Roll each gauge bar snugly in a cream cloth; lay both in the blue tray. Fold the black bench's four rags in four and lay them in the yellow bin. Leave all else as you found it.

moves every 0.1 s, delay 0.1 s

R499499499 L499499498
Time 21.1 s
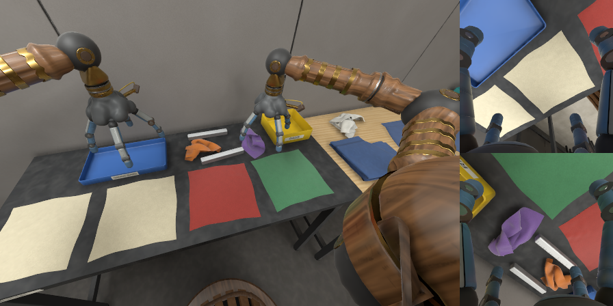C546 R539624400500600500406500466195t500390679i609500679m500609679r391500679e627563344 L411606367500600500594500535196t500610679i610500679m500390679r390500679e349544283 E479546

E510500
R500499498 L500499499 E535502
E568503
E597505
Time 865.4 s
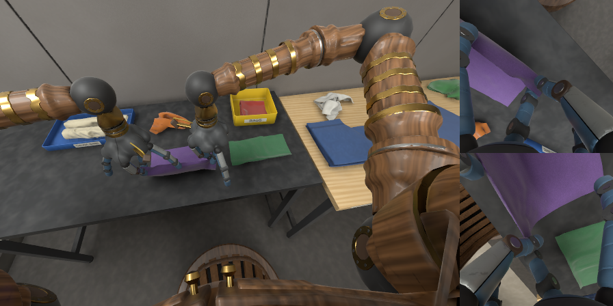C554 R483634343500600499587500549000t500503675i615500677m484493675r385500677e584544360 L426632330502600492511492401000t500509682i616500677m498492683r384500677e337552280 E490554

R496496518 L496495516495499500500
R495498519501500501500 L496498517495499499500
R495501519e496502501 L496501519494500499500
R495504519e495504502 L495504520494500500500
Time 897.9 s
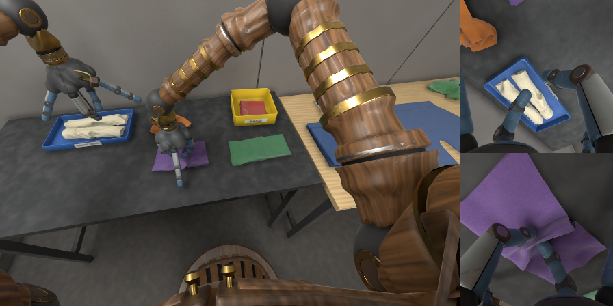C554 R447658361500600500598500518010t500486678i646500658m500516678r354500657e532526355 L383607374500600500534500406031t500525679i644500659m500475679r354500657e339540279 E490554

Rt500505500m500495500
Rt500505500m500495500
Rt500501499m500498499
R502503499t500507496i498500502m500491495r502500501
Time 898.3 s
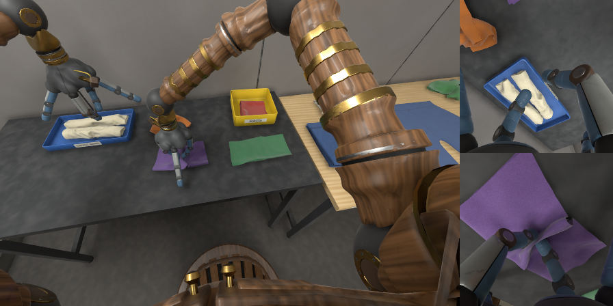C554 R447658361500600500598500518002t500490680i646500658m500512680r354500657e532526355 L383607374500600500534500406031t500525679i644500659m500475679r354500657e339540279 E490554

R502502499t500512493i493500506m500484490r505500505
Rt500515492i493500506m500480488r508500506
R502502499i492500506r508500506
Ri492500506r508500506
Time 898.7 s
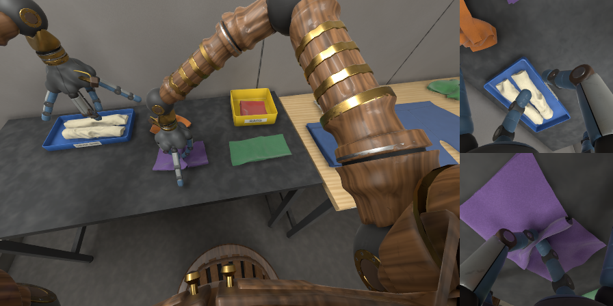C554 R447658361500600500598500518001t500491679i640500663m500511679r360500663e532526355 L383607374500600500534500406031t500525679i644500659m500475679r354500657e339540279 E490554

Ri492500506r508500506
Ri492500505r508500505
R502503499i492500505r508500505
Ri492500505r508500505
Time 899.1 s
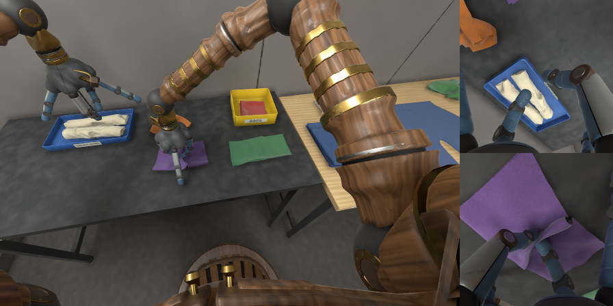C554 R447658361500600500598501518001t500491679i631500669m500511679r369500669e532526355 L383607374500600500534500406031t500525679i644500659m500475679r354500657e339540279 E490554

Ri492500505r508500505
R502502499i493500504r509500505
Ri496500502
hold
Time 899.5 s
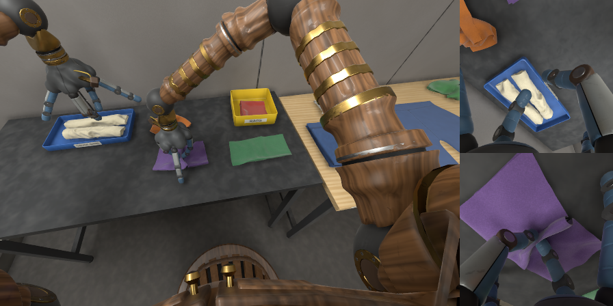C554 R447658361499600500598501518001t500491679i622500675m500511679r379500675e532526355 L383607374500600500534500406031t500525679i644500659m500475679r354500657e339540279 E490554

Ri498500500r503500501
R502503499
Ri497500501r502500501
R502502499i497500501r501500500
hold
hold
hold
R502503499
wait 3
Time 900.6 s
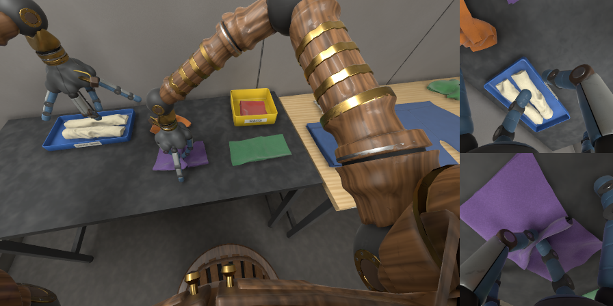C554 R447658361499600500598501518001t500491679i615500677m500511679r385500677e532526355 L383607374500600500534500406031t500525679i644500659m500475679r354500657e339540279 E490554

Rt500511493i505500497m500492496r496500497e495501499
Ri506500497r494500497
Ri507500497r493500496
Rt500511493i507500496m500492496r492500496
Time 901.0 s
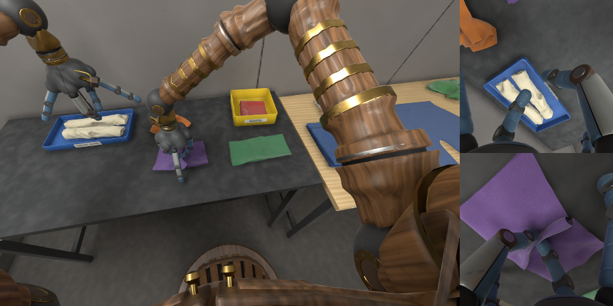C554 R447658361500600500598500518001t500491679i620500674m500512679r381500675e531525355 L383607374500600500534500406031t500525679i644500659m500475679r354500657e339540279 E490554

hold
Rt500512492i504500497r494500496
Ri505500497r495500497
Ri505500496r495500497
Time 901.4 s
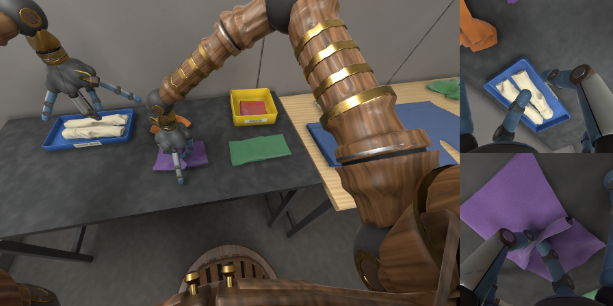C554 R447658361500600500598500518001t500491679i626500671m500512679r373500670e531525355 L383607374500600500534500406031t500525679i644500659m500475679r354500657e339540279 E490554

Rt500513492i505500496r495500496
Ri505500496r496500497
Ri507500495r496500497
Ri507500495r494500496
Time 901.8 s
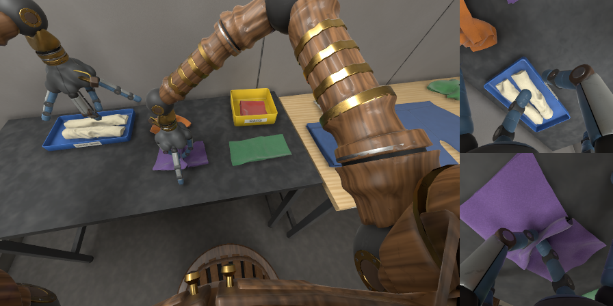C554 R447658361500600500598500518001t500491678i632500666m500512679r368500667e531525355 L383607374500600500534500406031t500525679i644500659m500475679r354500657e339540279 E490554

R501499499i507500495r495500496
R501498499r495500496
R501497499r496500497
R502493499t500513492m500492496
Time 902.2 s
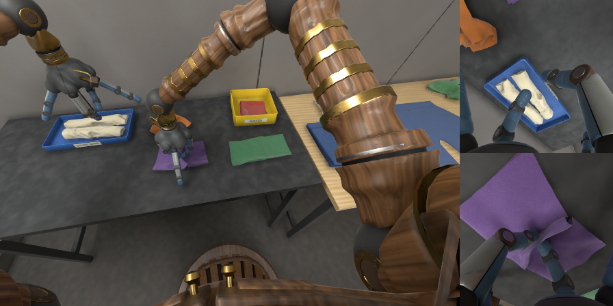C554 R447658361500600500598500518001t500492678i639500661m500512679r362500662e531525354 L383607374500600500534500406031t500525679i644500659m500475679r354500657e339540279 E490554

R502490499t500512492m500492496e505502502
R501488499t500511492m500492496e505502502
R501487499t500511492m500492496e504502502
R501487500m500492496
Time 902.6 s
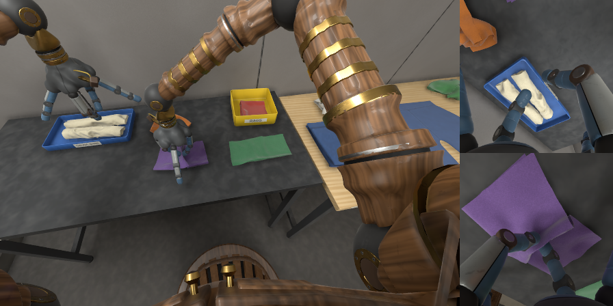C554 R447653361500600500598500518000t500496676i640500661m500515681r360500661e533524354 L383607373500600500534500406031t500525679i644500659m500475679r354500657e339540278 E490554

R501488499m500492496
R501487499m500492496
R501487499m500492496e504502502
R501487499e505504503
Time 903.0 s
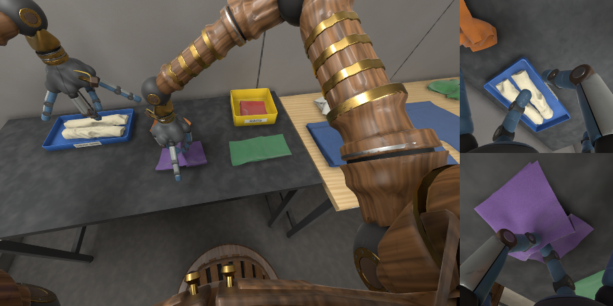C554 R447648361500600500598500518000t500497675i640500661m500516681r360500661e535522354 L383607373500600500534500406031t500525679i644500659m500475679r354500657e339540278 E490554

R501487499m500492496e504503502
R501489499e502502501
R501491499m500492496
R501493499
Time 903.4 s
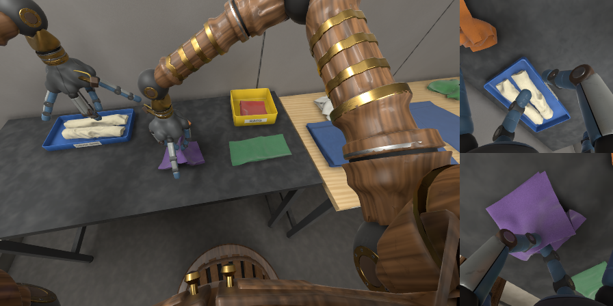C554 R447643361500600500598500518000t500498674i640500661m500517681r360500661e538521354 L383607373500600500534500406031t500525679i644500659m500475679r354500657e339540278 E490554

R501495499
R501497499501501499500
hold
R501499499500500500500m500492496
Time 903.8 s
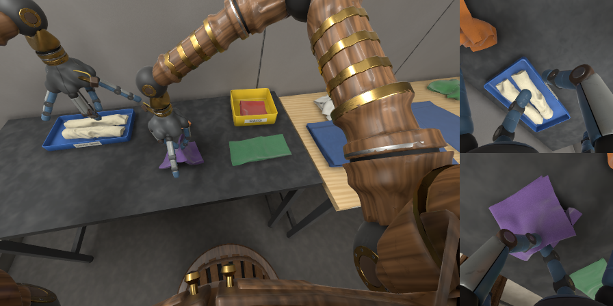C554 R447642361501600500599499517000t500498674i640500661m500517681r360500661e538520354 L383607373500600500534500406031t500525679i644500659m500475679r354500657e339540278 E490554

hold
hold
hold
R501494499500499500500e503505503
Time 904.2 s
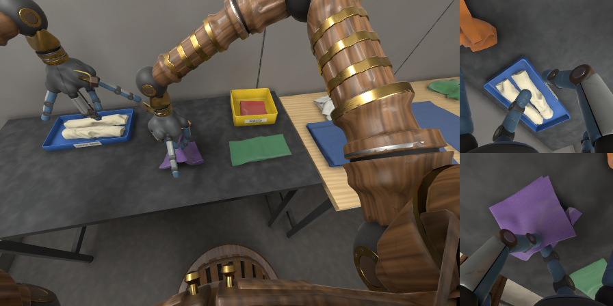C554 R447642361500600500599500517000t500498674i640500661m499517681r360500661e538520354 L383607373500600500534500406031t500525679i644500659m500475679r354500657e339540278 E490554

R502488500500498500500e507506504
R503482500500497500500e512507505
R504478500500497500500e514509506
R506476501500496500500e515507505
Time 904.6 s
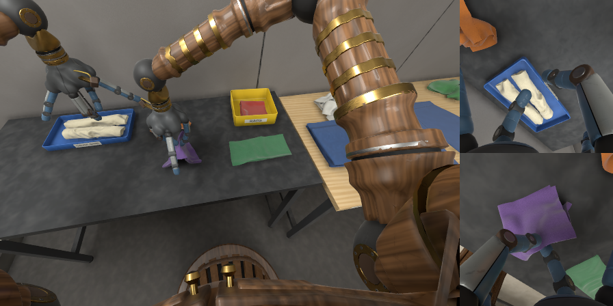C554 R448634361500600500598500521000t500498674i640500661m499517681r360500661e543521355 L383607373500600500534500406031t500525679i644500659m500475679r354500657e339540278 E490554

R509476503500495500500e515503503
R513482503500493500500e518507505
R517488504500491500500e521514507
R521494506500489500500m501492496
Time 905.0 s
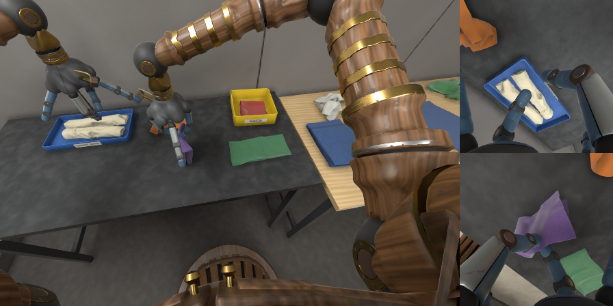C554 R452627363500600501596500530000t500498674i640500661m499517681r360500661e550522356 L383607373500600500534500406031t500525679i644500659m500475679r354500657e339540279 E490554

R523497506500489500500
R524497506500490500500e522512505
R524497506500490499500e524519507
R524498506500489499500
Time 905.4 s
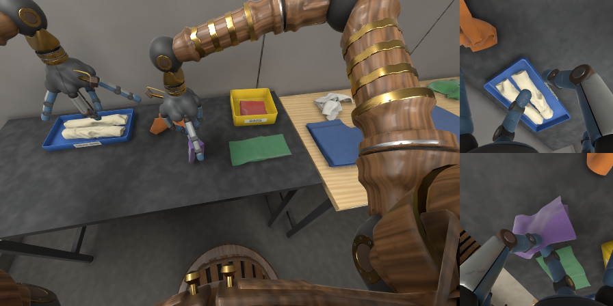C554 R462625366500600501589500545000t500499673i640500661m499517681r360500661e561526358 L383607373500600500534500406031t500525679i644500659m500475679r354500657e339540278 E490554

R524498506500489500500
R524497506499490500500
R524497506500490499500t500507495m501492496
R524498506500490499500
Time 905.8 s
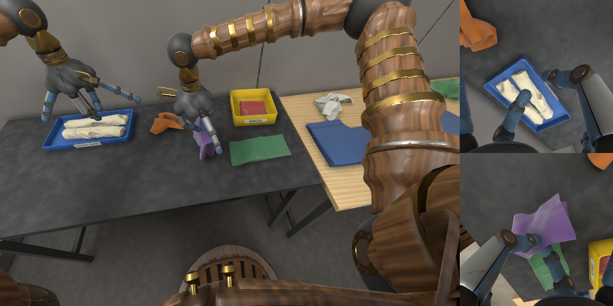C554 R472625369500600500580500559000t500499673i640500661m499517681r360500661e572529358 L382607373500600500534500406031t500525679i644500659m500475679r354500657e338540278 E490554

R524498506500490500500e520502497
R525497507500490500500e520501496
R525497506500489500500m501492496e519502496
R524498506500489500500
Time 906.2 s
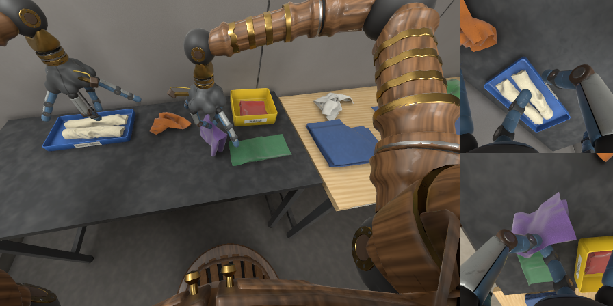C554 R484624372500600501568500573000t500499673i640500661m499518681r360500661e584529356 L382607373500600500534500406031t500525679i644500659m500475679r354500657e338540278 E490554

R523498507500490500500
R524499506500490499500
R524499506500490499500
R524500506500490500500e517504495
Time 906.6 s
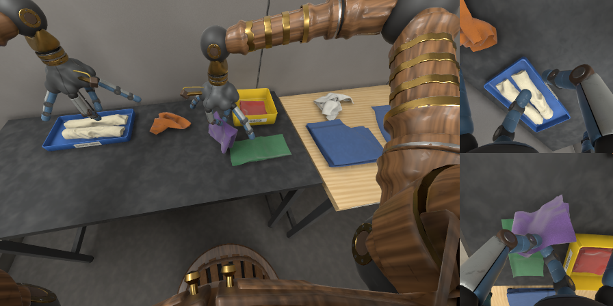C554 R494623375500600501555499583000t500499673i640500661m499518681r360500661e594531353 L382607373500600500534500406031t500525679i644500659m500475679r354500657e338540278 E490554

R524500507500490500500m501492496e517505495
R524501507500490500500e516505495
R523501507500489499500
R523501506500489499500
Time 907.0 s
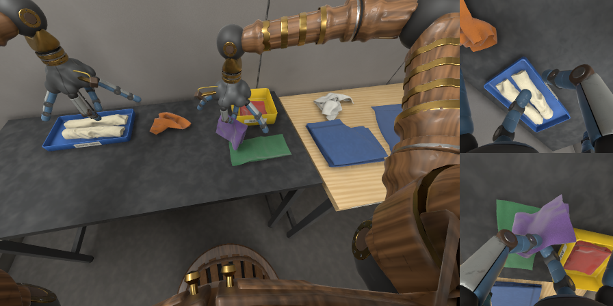C554 R504624379500600501540499591000t500500673i640500661m499518681r360500661e602532350 L382607373500600500534500406031t500525679i644500659m500475679r354500657e338540278 E490554

R523501506500490500500
R524502507500490500500
R524502507500490500500e516505493
R524501506500490500500e514504493
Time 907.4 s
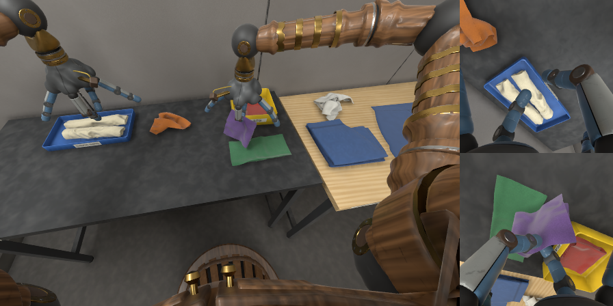C554 R512625382500600500527500596000t500500673i640500661m499518681r360500661e608534348 L382607373500600500534500406031t500525679i644500659m500475679r354500657e338540278 E490554

R523501506500490499500e513505494
R523501506500489500500m501492496e513507494
R523502507500489500500e514506493
R524502507500490500500e513506493
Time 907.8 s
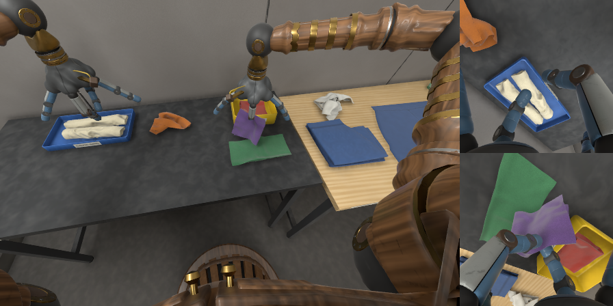C554 R524625385500600500508500600000t500500673i640500661m499518681r360500661e618536342 L382607373500600500534500406031t500525679i644500659m500475679r354500657e338540278 E490554

R523501506500490499500e513505493
R520500506500491499500e510505495
R516500505500493500500e506505497
R512501503500495500500
